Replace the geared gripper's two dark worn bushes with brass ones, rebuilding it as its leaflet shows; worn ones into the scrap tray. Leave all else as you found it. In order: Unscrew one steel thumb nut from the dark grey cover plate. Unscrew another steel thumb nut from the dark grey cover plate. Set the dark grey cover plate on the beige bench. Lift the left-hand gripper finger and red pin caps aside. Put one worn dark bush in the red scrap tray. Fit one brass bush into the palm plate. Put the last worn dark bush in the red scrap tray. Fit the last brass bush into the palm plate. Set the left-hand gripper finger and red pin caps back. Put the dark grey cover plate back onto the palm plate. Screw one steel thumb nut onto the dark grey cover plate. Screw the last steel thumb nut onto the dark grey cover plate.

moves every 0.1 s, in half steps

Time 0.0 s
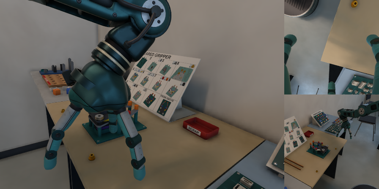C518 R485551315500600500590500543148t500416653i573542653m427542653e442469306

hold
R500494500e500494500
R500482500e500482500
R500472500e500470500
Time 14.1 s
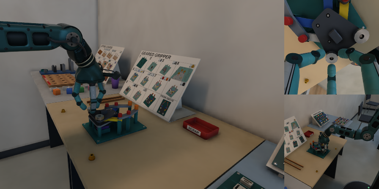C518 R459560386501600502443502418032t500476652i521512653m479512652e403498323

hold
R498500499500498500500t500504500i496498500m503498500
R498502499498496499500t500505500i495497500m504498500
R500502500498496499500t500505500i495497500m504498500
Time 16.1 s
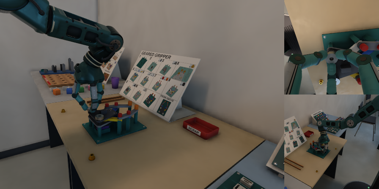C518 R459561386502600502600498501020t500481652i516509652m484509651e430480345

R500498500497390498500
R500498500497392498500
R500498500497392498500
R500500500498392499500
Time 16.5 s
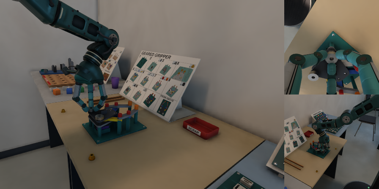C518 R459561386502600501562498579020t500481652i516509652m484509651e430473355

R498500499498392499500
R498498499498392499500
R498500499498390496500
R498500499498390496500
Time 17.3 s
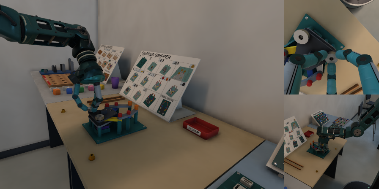C518 R459561386501600501420500560020t500481652i516509652m484509651e410491341

R498500499499392497500
R498500499500392500500
R498500499500390500500
R498500499501394498500
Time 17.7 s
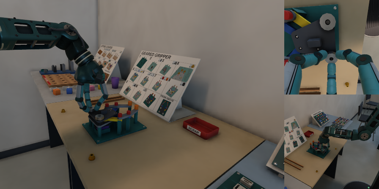C518 R459560386501600500401501485020t500481652i516509652m484509651e403496330

R498500499503400499500
R500498500503422499500i482488489m516490491
R500498500503460499500i482488489m516490491
Rt500515492i482488489m516489491
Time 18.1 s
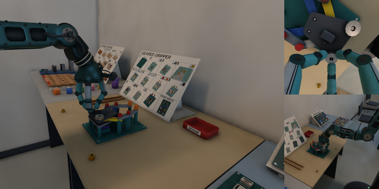C518 R459560386502600500423502436020t500481652i516509652m484509652e402498324

Ri482488489m516489490
Rt500514493i485489491m514491492
Rt500507497i491494496m508495497
R500498500t500501500i499499500m501499500
R500496500500502500500t500499500i501500500m499500500
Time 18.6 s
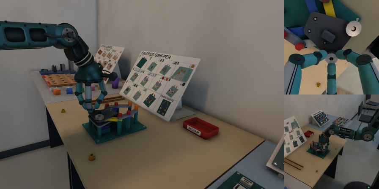C518 R459560386502600501423502436022t500480652i516509653m483510652e402498324

R500496500t500499500i501501500
R500496500500520500500t500499499i501501499m499501499
R500498500502556501500t500498499i502501499m498501499
R499500502502586501500t500497500
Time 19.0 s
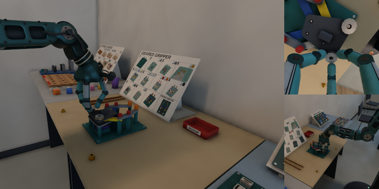C518 R459560386501600501413502452026t500478652i518510652m482511652e402498325

R499500502502602501500t500498500i503502500
R501500503502606501500
R502500501502608501500m499501501
R500500500501608503500
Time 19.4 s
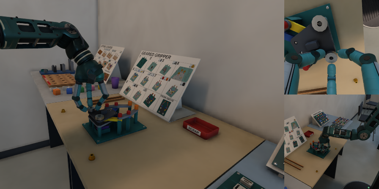C518 R459560386501600502403501525031t500476652i521512652m480511652e405495334

R500500500501608503500
R499500502499608502500
R499498502499608502500
R502498501501606503500
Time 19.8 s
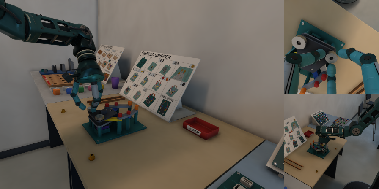C518 R459560386502600501449500586031t500476652i521512652m479512652e414487347

R502500501501606503500
R500500500502608501500
R501498498502608501500
R501498498503606502500
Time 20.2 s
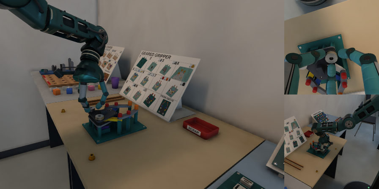C518 R459560386502600501525498597031t500476652i521512652m479512652e424477354

R501498498503606502500
R500500500503608502500
R500500500502608504500
R501500498502608504500
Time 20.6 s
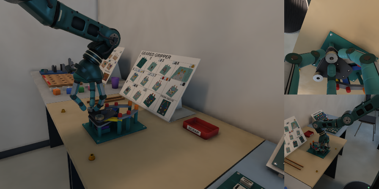C518 R459560386502600501586498551031t500476652i521512652m479512652e431475351

R501500498502606501500
R501500498503606499500
R500502500503608499500
R500502500503608502500
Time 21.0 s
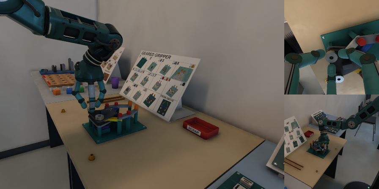C518 R459560386502600501597498475031t500476652i521512652m479512652e426484340

R498500499503608502500
R499500497502606501500
R499500497502606501500
R500500500503608499500
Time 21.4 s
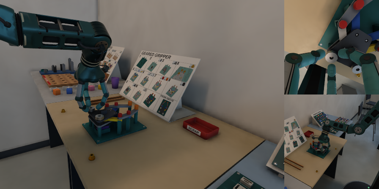C518 R459560386501600500552500414031t500476652i521512652m479512652e416493330

R498502499503608499500
R498502499501606498500
R498500499500604500500
R499500502503596499500
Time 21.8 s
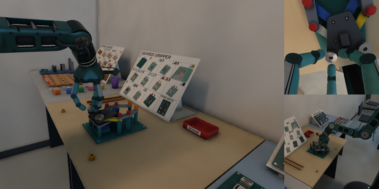C518 R459560386501600500485501401031t500476652i521512652m479512652e406497324

R501504503503568499500
R499508502501540498500
R500506500500518500500
hold
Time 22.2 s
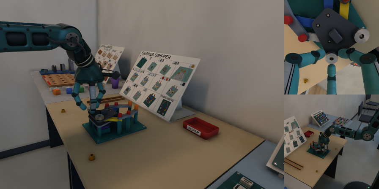C518 R459561386501600502444502417031t500476652i521512652m479512652e403498323

hold
hold
Rt500502500i497499500m503498500
R498502499498498499500t500504500i496498500m504498500
R498502499498496499500t500504501i496498500m504498500
